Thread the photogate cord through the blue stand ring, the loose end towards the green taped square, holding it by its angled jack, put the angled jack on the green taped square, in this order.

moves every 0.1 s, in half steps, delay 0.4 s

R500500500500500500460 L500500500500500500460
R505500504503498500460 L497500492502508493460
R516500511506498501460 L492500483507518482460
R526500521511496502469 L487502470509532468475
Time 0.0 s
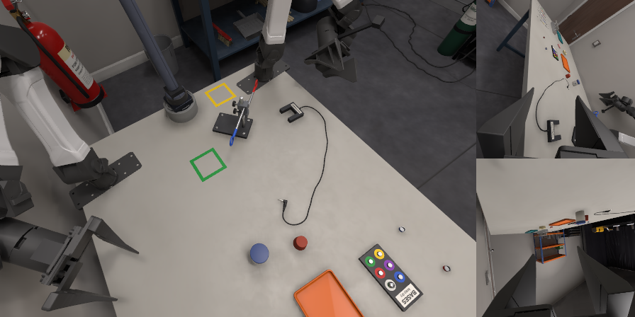C561 R449615254588541475524509597075 L570617377501528404425437481075

R535498526517494502500 L481504459512546456500
R540498533520492503500 L477504452513556448500
R541498537520490503500 L473504450512558446500
R540498540520492503500 L471504452507558447500
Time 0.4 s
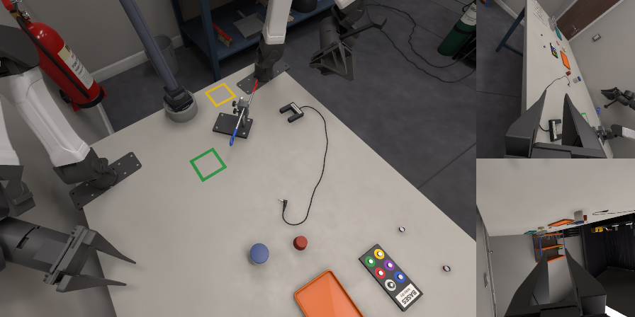C561 R450615255588542477523506597023 L569617375496530405420442485026

R539498541519492506500 L471502452506560445500
R537498542519492506500 L472502453505562446500
R537498542519492506500 L472502456503562448500
R535498543518492507500 L473504458499562448500
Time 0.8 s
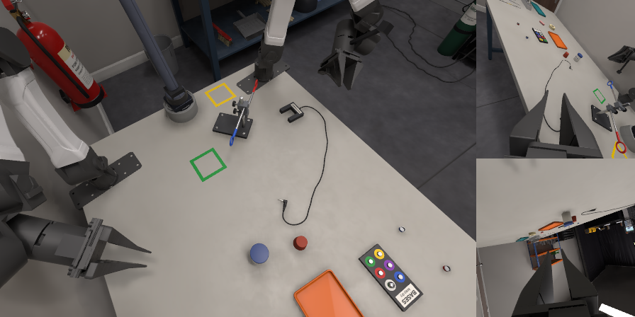C561 R458614261588545487517495598020 L565618366476542412405472513026

R534500545519494508500 L473504458497562450500
R532500546519494508500 L475506456495564451500
R531500547516494508500 L476506458494564449500
R529500548516492508500 L479506458493566450500
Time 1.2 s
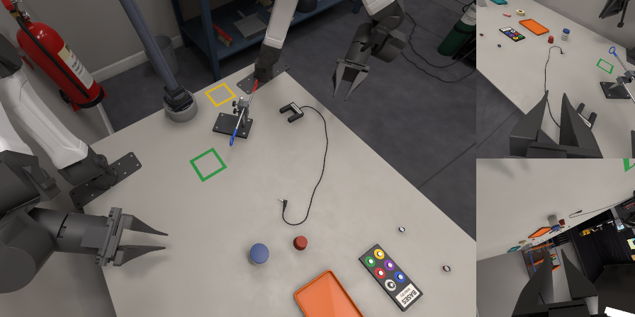C561 R466614270587550499512482598020 L560618356460557428416509554026

R529500551517494510500 L480506460491566452500
R526498551516494511500 L479508456489566453500
R521498552514494509500 L479508453488564454500
R520498553514494509500 L477506450487564457500
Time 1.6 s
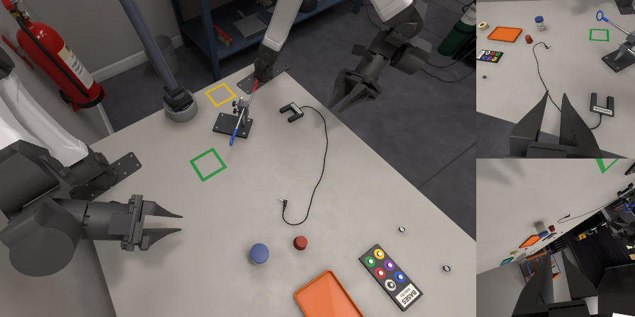C561 R472614279584553508508472596020 L555619348454569444452534581026

R518498554514494512500 L477506447486566458500
R517498552514494512500 L478506444486568458500
R517498552512494513500 L477508442485568456500
R517498552511494512500 L477510440483566458500
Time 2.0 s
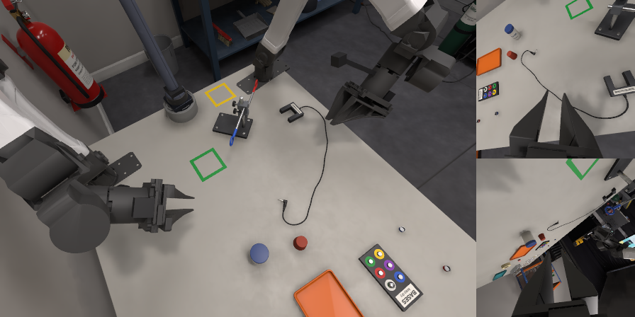C561 R476613289580557518506463593020 L552620338456579457501548588026

R517498552511496512500 L476514435481568459500
R514498552511496512500 L473514430483568460500
R511498554511496512500 L466514428483568460500
R511500554510494513500 L462514426481566462500
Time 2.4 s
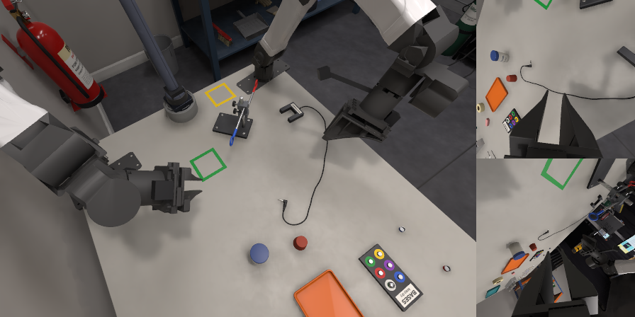C561 R479613297575561525505457590020 L548622329461586466545550574026

R509500556510494513500 L455516421480568460500
R508500554508496514500 L450522417478568461500
R505498554508496514500 L444528419478568461500
R503498550507496512500 L445534431481562464500
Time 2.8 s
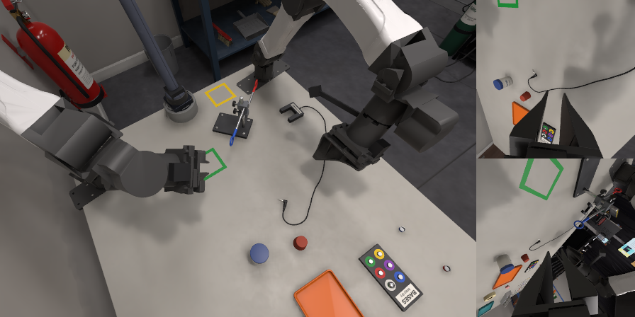C561 R482612307570564532506451587020 L543624315470591470583540539026

R501498544506496511500 L449536446481554469500
R499498536504498509500 L458534461484544475500
R500498527503498508500 L468532477488532481500
R500498517 L480522487493520488500
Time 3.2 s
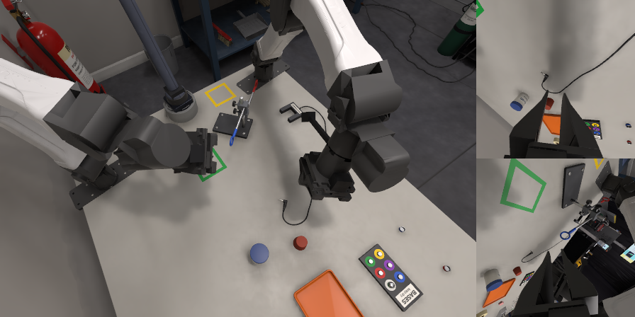C561 R483612318563568538507446584020 L533628300480593468598519494026

R499500508501500502500
R500500503
hold
L500498500499502498496
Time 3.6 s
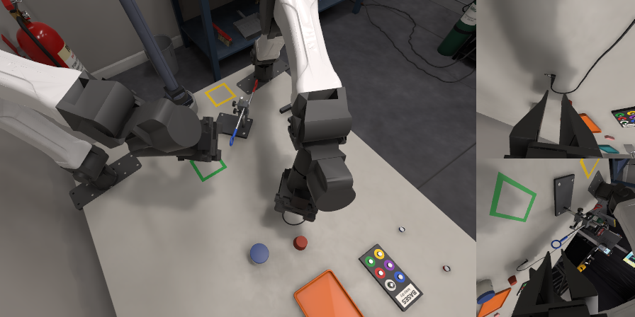C561 R483612324559570541508445583020 L526635294486592464595502468026

L498502497
L492508493496500498500
L488518491495498496500
L490530493495496496500
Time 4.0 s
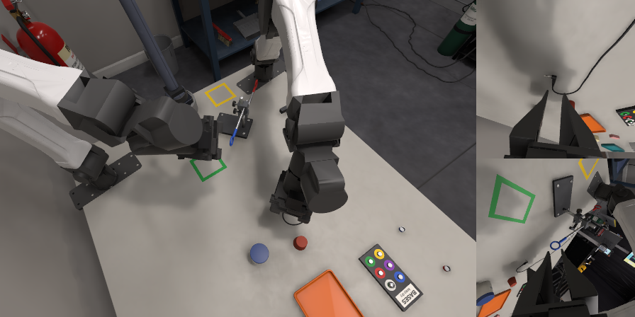C561 R483612325559570541509444583020 L525636293486592464594500465026

L494532495
L496526495496498498500
L498520497
L499516498
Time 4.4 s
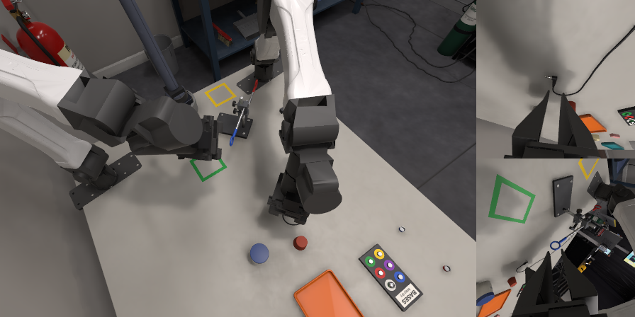C561 R483612325559570541509444583020 L523639292488592462594498466022

hold
L502504499
L500502500500500500478
L500502500
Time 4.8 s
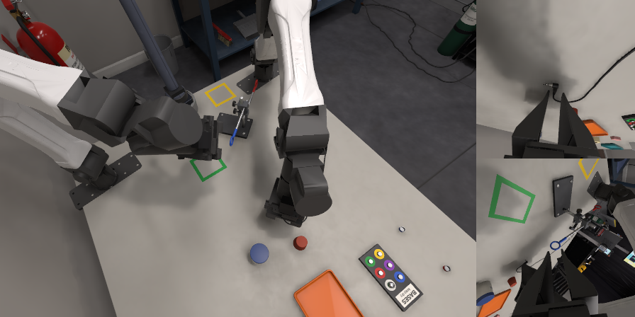C561 R483612325559570541509444583020 L523643292489591460594497467022

hold
hold
hold
hold
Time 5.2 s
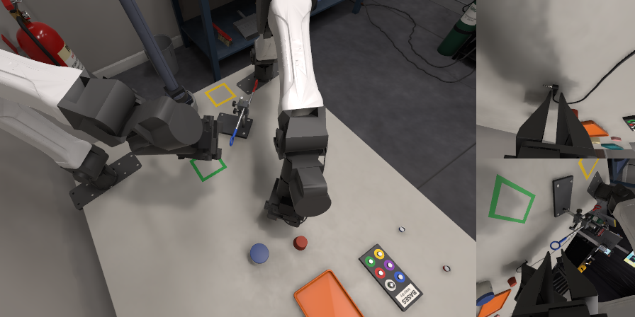C561 R483612325559570541509444583020 L523643292489591460594497466007

R503502500501502502500 L497478502501498502500
R506504501 L494454509502494506500
R508506501503504500500 L487430530504484515500
R508508501504506502500 L475420549505476524500
R508508501504506502500 L465426569509470531500
R511508502504506502500 L457438583510468533500
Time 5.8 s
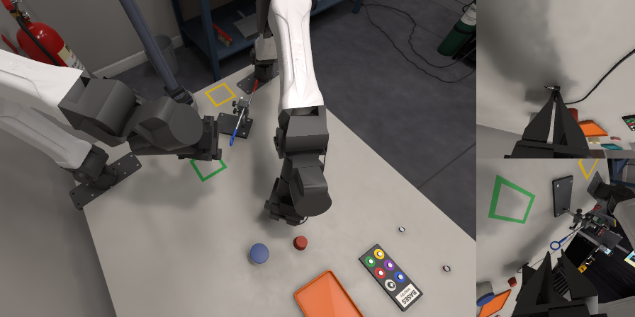C561 R483612325558570541510444582020 L522640292489591460595498468007

R511508502506506501500 L448458594511466534500
R510508503507506502500 L444472595508466534500
R508508504504506502500 L444486585507468530500
R508508504504506502500 L447494565505474524500
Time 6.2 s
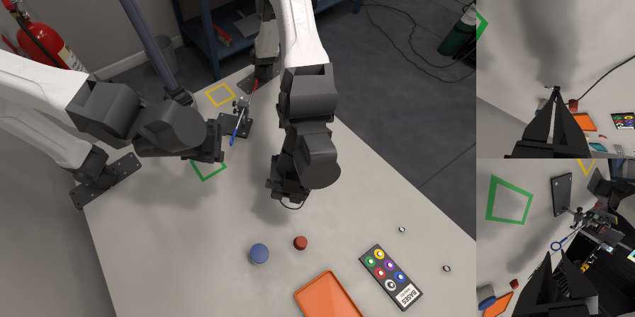C561 R485613325559570541512442581020 L517628302481590461598513483007

R507506502 L452498546503480518500
R506504501 L460500530502488513500
L476500515500494507500
R503502500500502500500
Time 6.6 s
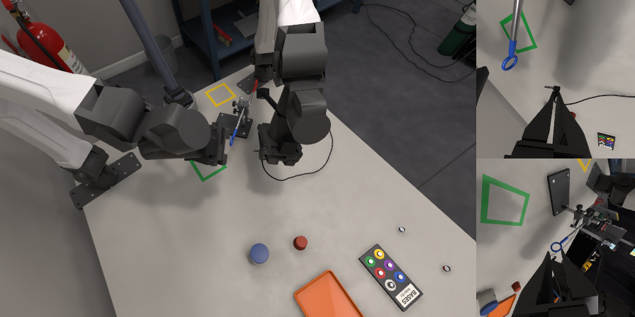C561 R486615326560569541516440578020 L507623318471587461594533504007

hold
L497498500
R500500500
L494496499498506497500
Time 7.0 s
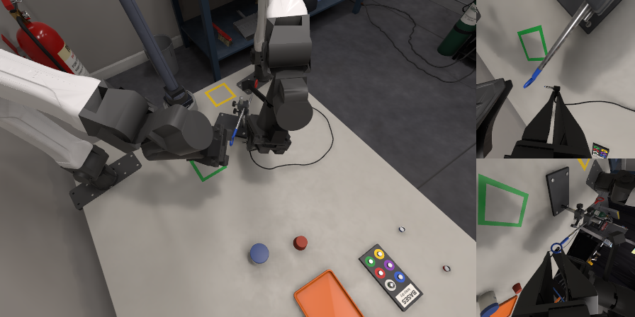C561 R487615326560569541517439577020 L501623323467586460591540512007

L489494498497512492500
R502500499500500500500 L483490498494516492500
L480490497491514494500
R501500502 L479490498490506500500
R502502503 L480488497488496507500
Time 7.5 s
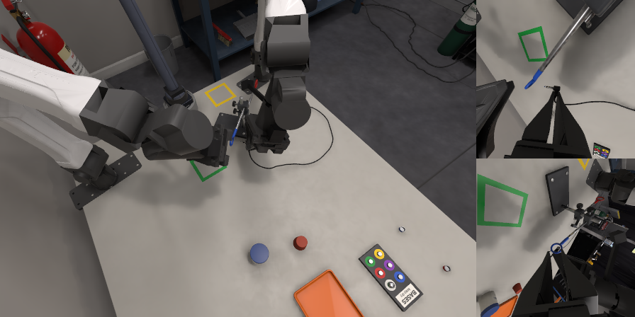C561 R487615326560569541518439577020 L500623323468586460592539509007

R504502502 L483488498488484514500
R506504501 L485488496487474520500
L487490500488470524500
R504502499 L491492502489468526500
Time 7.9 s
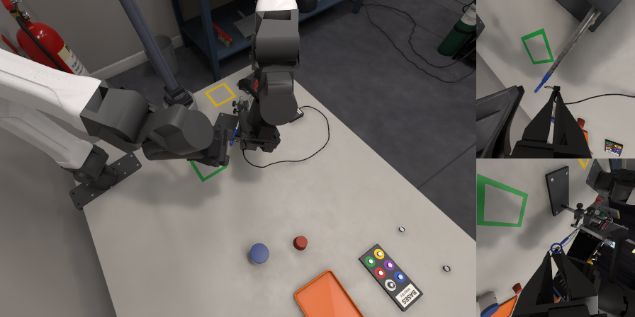C561 R487615326560569541518439577020 L497621323467584458593537501007

R506502501 L496492501489466526500
R506504501 L497494500491468524500
R506504501 L498494501491470522500
R506502501 L500496503493474518500
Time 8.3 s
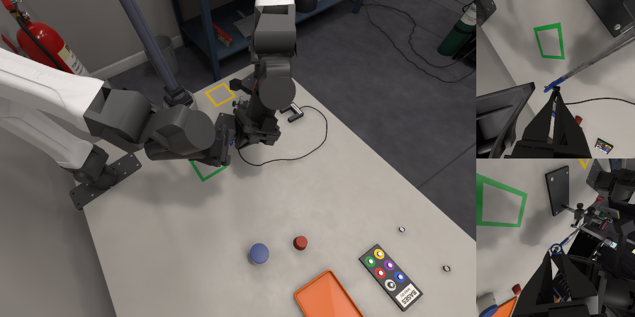C561 R488616327560569541518439577020 L494619323465576446586549513007

R504502502 L501496502495480514500
L502498499496486511500
L500498500498492507500
hold
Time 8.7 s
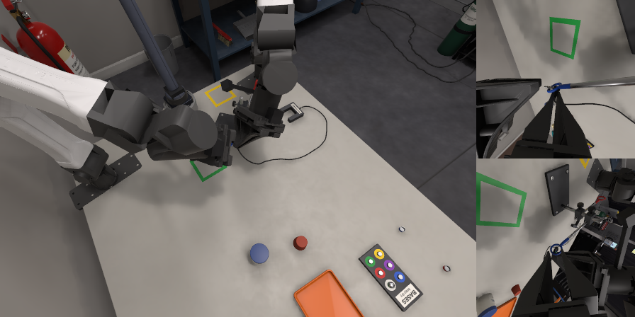C561 R489617327560569541518439577020 L494618323467567434573563528007

hold
hold
R503502500
R506504501 L500498497497498500500
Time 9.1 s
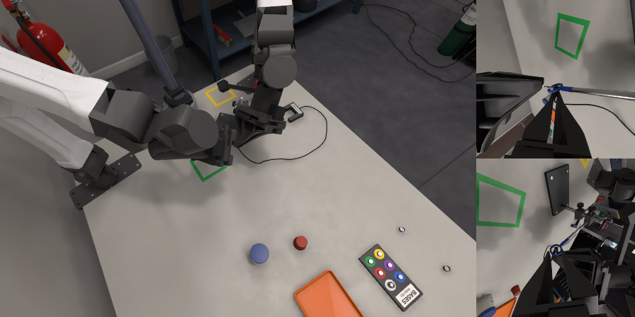C561 R489617327560569541517439577020 L494618323468565431568567531007

R508506501 L499496498
R508506501 L500496497
R507504502
hold
R503502500
hold
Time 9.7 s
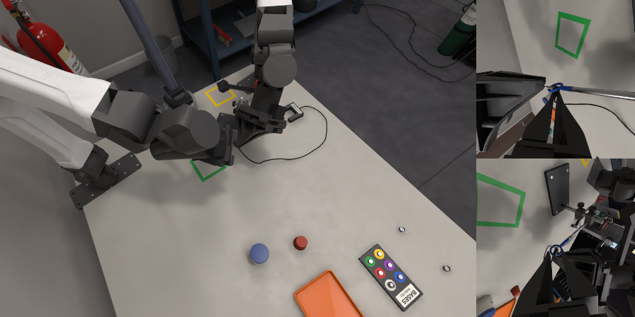C561 R490617327560569541518439577020 L494617323468564430567567531007

R503500500500500497480
hold
hold
hold
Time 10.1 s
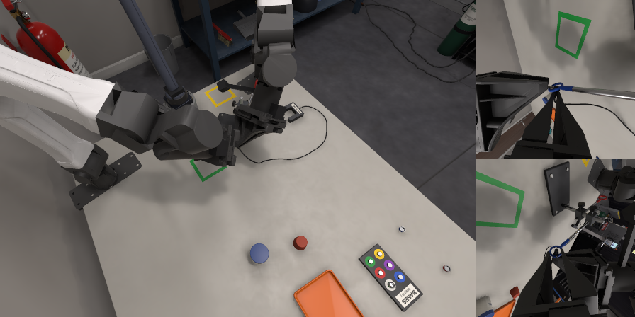C561 R491618328560569541518439577020 L494617323468564430567567531007

hold
hold
L499496498500500500510
L499496498500500500506
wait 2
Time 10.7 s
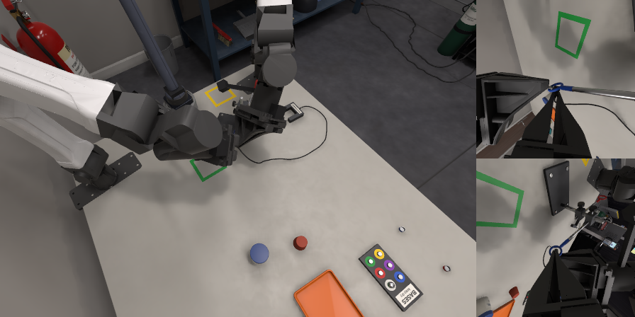C561 R491618328560568541517439577002 L494617323469564430568567531007

L503498500
L506496501
L514490505
L526482505502500499500
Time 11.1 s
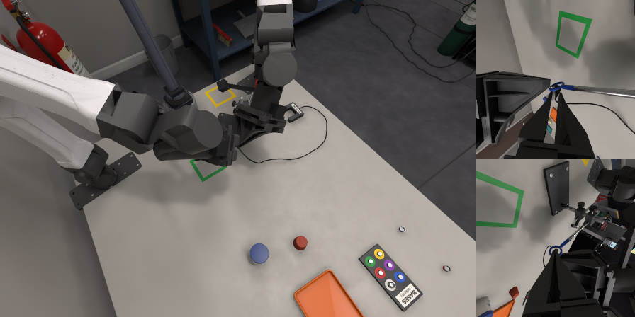C561 R491618328560568541517439577002 L494617323468564430568567531013

R499500498496498501500 L546478498504500492500
R497500500487490502500 L569480488510498483500
R496500501478480504500 L582484479510498477527
R494500502469472506500 L578492474512498479500
